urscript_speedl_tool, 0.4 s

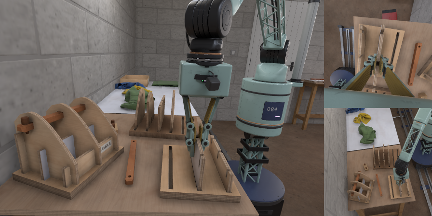R 108 261 496, 1 100 4, -100 1 4, 8. Camera 338, 1 28 96, 100 -4 0

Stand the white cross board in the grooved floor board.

speedl(in_tool([-0.001, 0.003, 0.026, 0.00, 0.10, 0.00]), a=5)
rq_move(255)
